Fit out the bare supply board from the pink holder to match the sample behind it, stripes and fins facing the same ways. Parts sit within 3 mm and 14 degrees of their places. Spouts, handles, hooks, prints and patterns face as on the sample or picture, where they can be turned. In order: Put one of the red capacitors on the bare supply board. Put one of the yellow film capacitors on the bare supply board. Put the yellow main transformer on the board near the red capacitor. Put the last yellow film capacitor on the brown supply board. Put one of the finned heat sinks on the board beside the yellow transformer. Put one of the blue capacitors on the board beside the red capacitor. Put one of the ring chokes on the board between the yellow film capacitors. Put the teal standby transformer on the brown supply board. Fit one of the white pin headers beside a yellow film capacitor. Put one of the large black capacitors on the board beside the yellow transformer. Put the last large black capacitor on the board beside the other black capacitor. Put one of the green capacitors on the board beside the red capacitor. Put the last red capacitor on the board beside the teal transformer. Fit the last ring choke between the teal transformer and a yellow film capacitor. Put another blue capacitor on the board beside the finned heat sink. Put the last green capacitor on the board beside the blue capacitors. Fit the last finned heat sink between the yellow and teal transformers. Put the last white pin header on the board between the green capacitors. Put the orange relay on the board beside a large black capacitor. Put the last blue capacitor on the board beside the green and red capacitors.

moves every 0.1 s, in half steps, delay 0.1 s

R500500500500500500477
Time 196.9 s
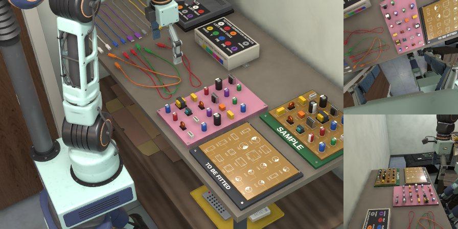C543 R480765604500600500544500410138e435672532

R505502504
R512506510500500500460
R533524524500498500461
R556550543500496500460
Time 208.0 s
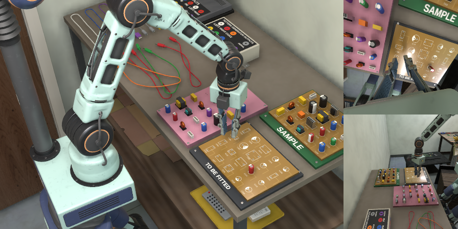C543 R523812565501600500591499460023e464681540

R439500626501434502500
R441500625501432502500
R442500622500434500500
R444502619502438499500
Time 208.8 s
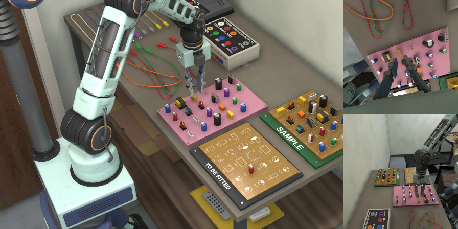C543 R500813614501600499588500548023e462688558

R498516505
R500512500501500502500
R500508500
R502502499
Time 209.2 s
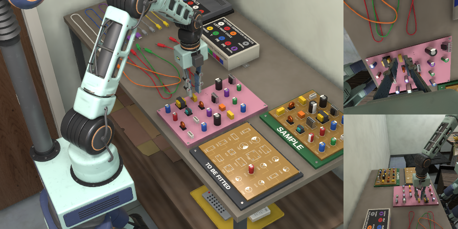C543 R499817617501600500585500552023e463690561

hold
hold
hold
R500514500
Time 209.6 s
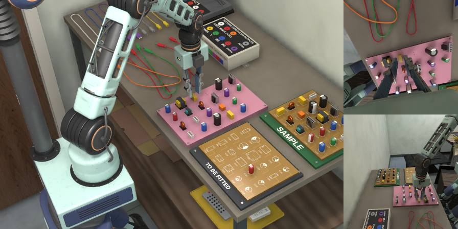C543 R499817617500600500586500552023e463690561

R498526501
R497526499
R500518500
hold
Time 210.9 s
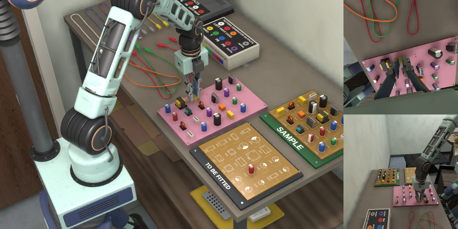C543 R499822617500600500586500552011e465692563

R500488500
R501474497502502499500
R504458482500512500500
R508454462500528500500
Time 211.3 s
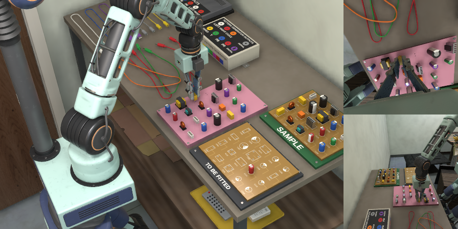C543 R499819617501600500586499551011e464690561

R514462427500554500500
R518478396498578501500
R523490375498592501500
R526498367498600501500
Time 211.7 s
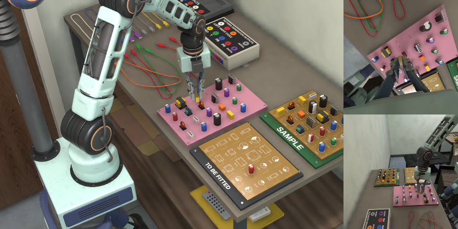C543 R501812602501600500599499516011e459683552

R526500363498602501500
R527500365498602501500
R523500380498590501500
R517500399498576501500
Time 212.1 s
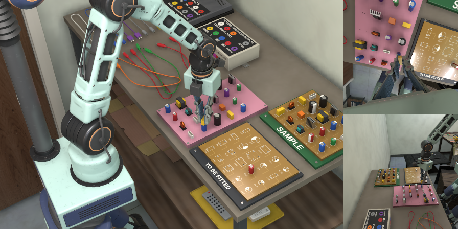C543 R507811573500600501583500444011e455678541

R512504433497550499500
R507508465497526499500
R503516487
R501524497500502500500
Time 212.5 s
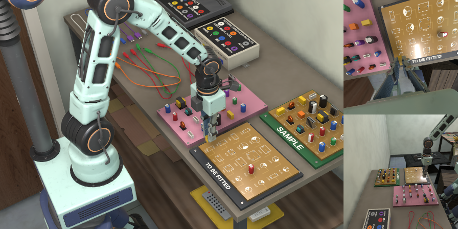C543 R509812557500600500554500416011e455677537

R501526502500500500500
R501520502
R499512503
R500508500
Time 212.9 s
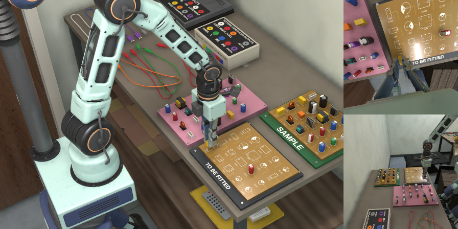C543 R509817557500600500553500415011e458678539

hold
R500500500
hold
hold
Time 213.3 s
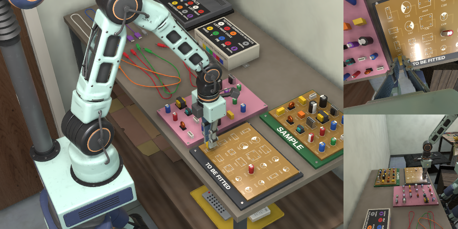C543 R509818557500600500553500415011e459679540

hold
R500504500
R501508502
R499512503
R500512500
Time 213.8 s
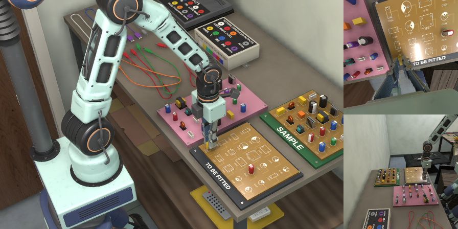C543 R509819557500600500553500415011e459679540

R499510498
R500512500
hold
hold
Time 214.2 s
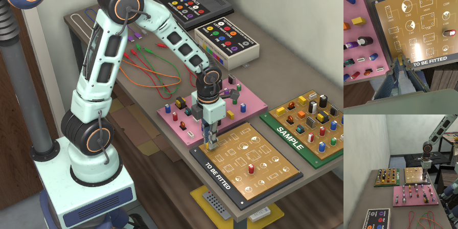C543 R509820557500600500553500415011e460679541

R502504499500502500500
R502498499500504500500
hold
R502498499
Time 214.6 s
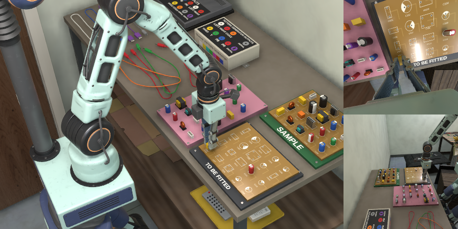C543 R510820557500600500552500415011e460679541

R502504499
R500508500
R500510500
R500514500
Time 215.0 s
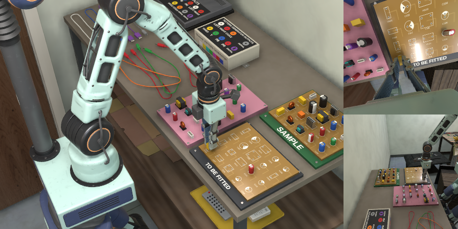C543 R510820557500600500552500414011e460679541

hold
hold
R499506498
R497498499
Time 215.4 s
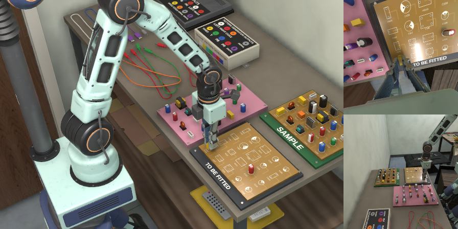C543 R510820557500600500552500414011e460680541

hold
hold
R500504500
R500508500
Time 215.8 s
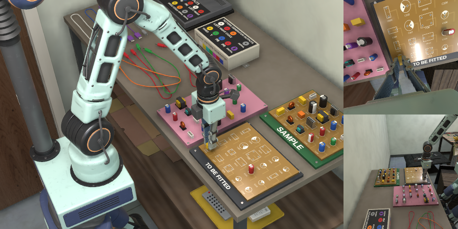C543 R509820557500600500552500414011e459679540

R500510500
R500508500
hold
R500504500
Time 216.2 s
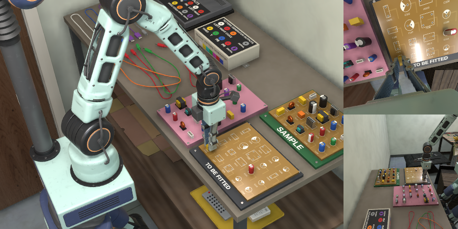C543 R509821557500600500552500414011e461680541

hold
hold
R500502500500500500510
R500500500500500500508
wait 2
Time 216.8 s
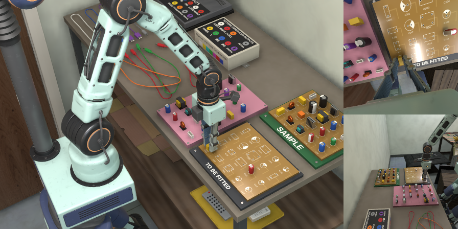C543 R509821557500600500552500414019e461680541

hold
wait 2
R500488500
R500472500
R499458503
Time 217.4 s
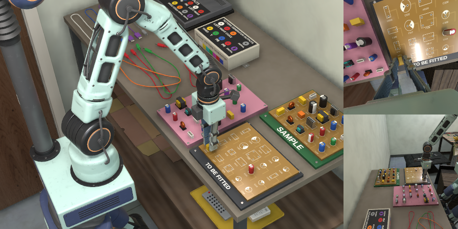C543 R509819557500600500552500414019e460680541

R495452512500500500522
R484462540
R472476568
R460492597
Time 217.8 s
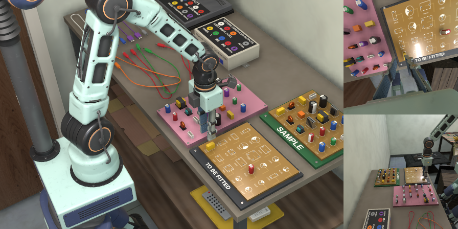C543 R507811563501600500551500414036e453676538

R451498618
R445500628e485512553
R444500630e483516558
R447502620
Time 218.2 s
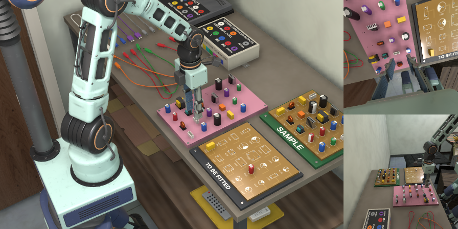C543 R496810588501600499552499414041e450678546

R456504606
R467510576
R479518547
R490520521
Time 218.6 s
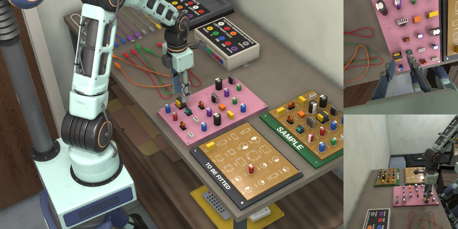C543 R488811608501600499552499414041e448682557

R498518505
R502510499
R502506499
hold
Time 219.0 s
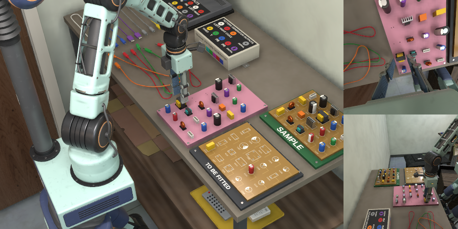C543 R487814610500600500552499414041e448684560

hold
hold
R500516500
R500530500
R500530500
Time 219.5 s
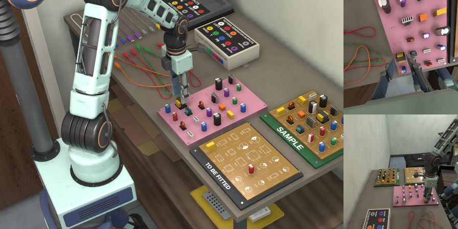C543 R487816610500600500552500414041e449684561

R500520500
R500510500
hold
R500500500
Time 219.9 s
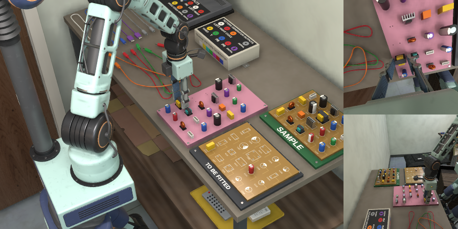C543 R488821610500600500552499414041e450686563

R500500500500500500486
hold
hold
hold
hold
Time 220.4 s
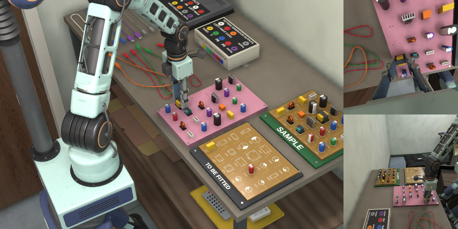C543 R487821610500600500552500414033e450686564

R500502500500500500492
hold
hold
R500488500
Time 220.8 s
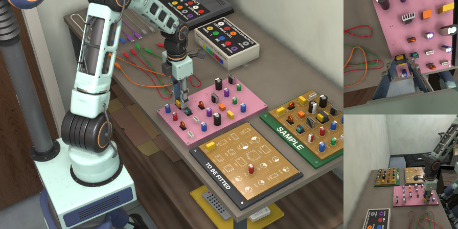C543 R487821610500600500552499414033e450686564

R504472498
R511454487
R526448471
R548458446
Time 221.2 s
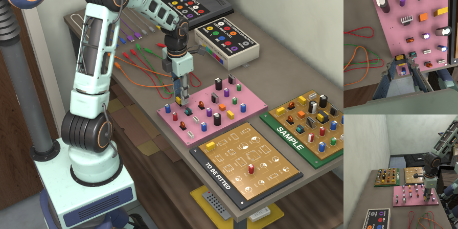C543 R489815609501600500552499414033e449684560

R570474421
R585488407
R591496397
R592500394
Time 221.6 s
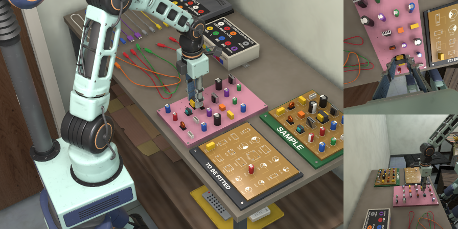C543 R502809593500600500552500414033e453680551

R592500394
R592500396
R592500396
R588502400
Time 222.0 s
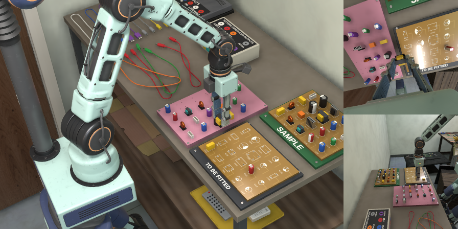C543 R522809571500600500552500414033e461681544

R584502405
R566506423e539518489
R545512447
R522522477
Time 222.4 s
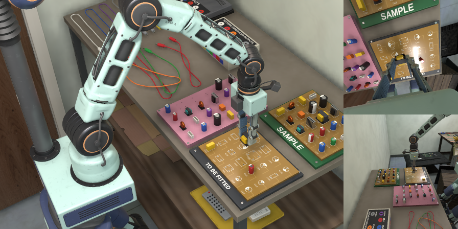C543 R539809551499600500552500414033e472685540

R508530494
R502530499
R500524500
R500514500
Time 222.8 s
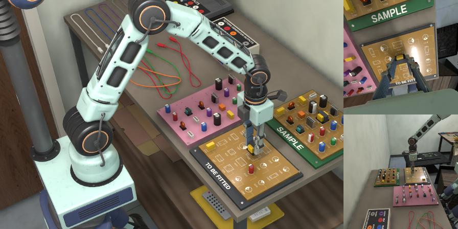C543 R542815547500600499552499414033e476688540

R498506501
R498502501
hold
hold
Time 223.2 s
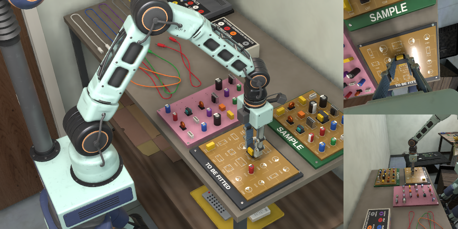C543 R542817547500600499552499414033e477688541

hold
R500500500
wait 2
R500502500
R500506500
R500508500
R500510500
R500510500
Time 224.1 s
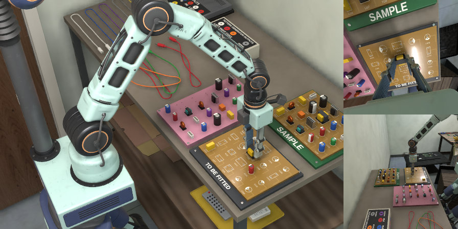C543 R542818547500600499552499414033e478689541

R500510500
hold
hold
R500502500500500500510
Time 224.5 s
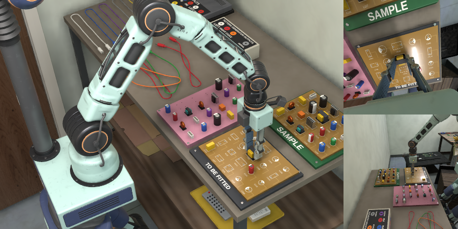C543 R542820547500600499552499414033e479689541

R500500500500500500508
hold
hold
hold
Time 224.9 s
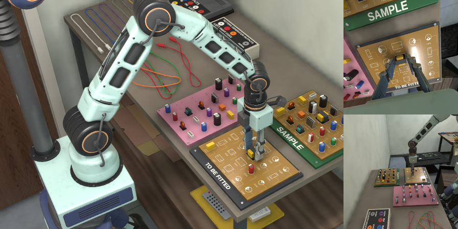C543 R542820547500600499552499414041e478689541

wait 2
R500488500
R500476500
R500468500
R499468503500500500494
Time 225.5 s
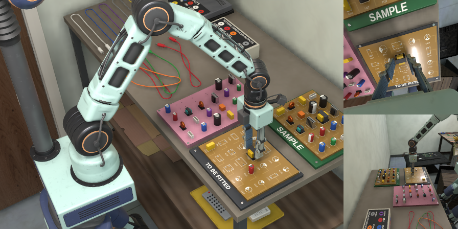C543 R542817547500600500552499414041e477688540

R497476515
R491486534
R479496567
R469498597
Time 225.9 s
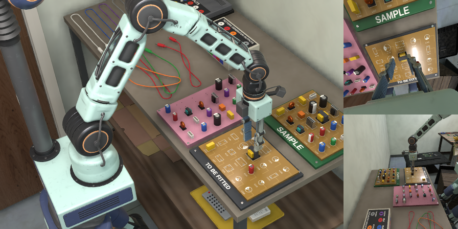C543 R541812551500600500551499414041e474686541

R463500616
R462500626
R462502619
R467504605
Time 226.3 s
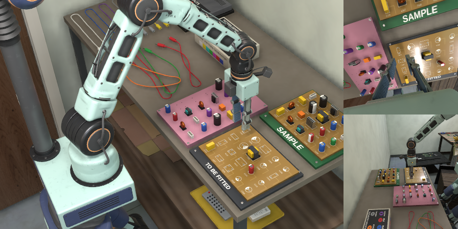C543 R534812575500600499552499414035e470687550

R474510576
R485518546
R495518521
R498518505
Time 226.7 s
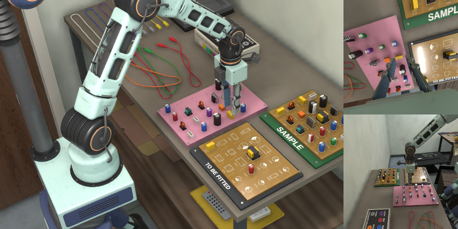C543 R528814592501600499552499414035e468690558

R500512500
hold
hold
R499500498
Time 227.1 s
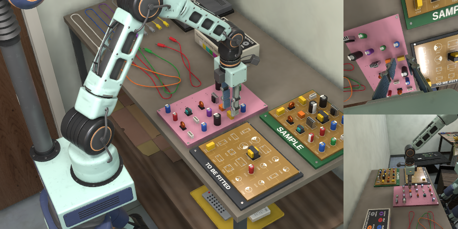C543 R528816593500600499551499414035e469691559

hold
hold
R500514500
R499526498
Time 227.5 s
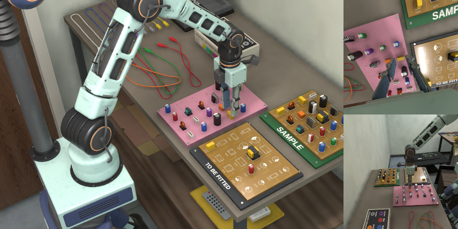C543 R528817592500600500552499414035e469691558

R499526498
R502518499
hold
R500502500
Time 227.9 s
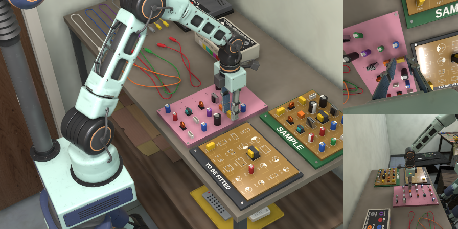C543 R528821592500600499552499414035e471693560

R498500501502500499484
hold
hold
hold
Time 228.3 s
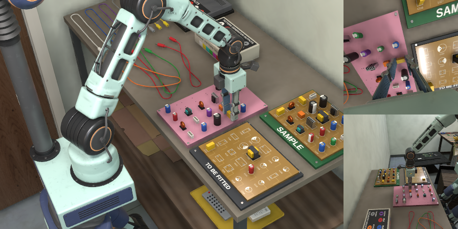C543 R528822592501600500552500414026e471693560

hold
R500500500500500500492
hold
hold
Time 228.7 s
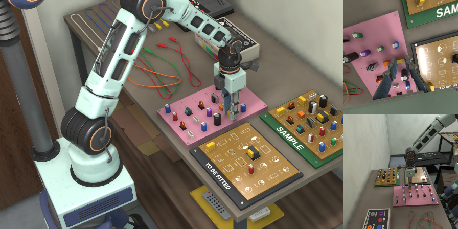C543 R528822592501600500552500414025e471693560

R502490499
R500480496
R502470481e486484489
R502470461
